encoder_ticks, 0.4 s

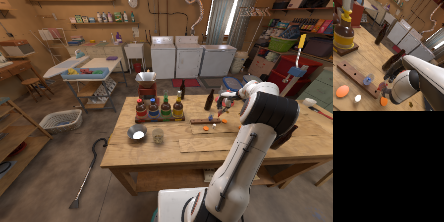R joints 37 31 82 23 52 -79, 682 -329 167, 1 -1 -100, 99 12 1, 26, tips 22 42 176, 34 89 178, 9 91 178, -14 58 84, -30 58 76. Torso joints 573. Base. Camera 26 150 748, 75 -4 -66, -5 -100 0
2465,2397,2977,2307,2637,1154,26,22,42,176,34,89,178,9,91,178,-14,58,84,-30,58,76,573,0,0,2048

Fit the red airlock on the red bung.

2418,2313,2979,2225,2693,1253,11,25,80,162,31,71,172,8,72,170,-14,59,81,-30,59,72,573,0,0,2048
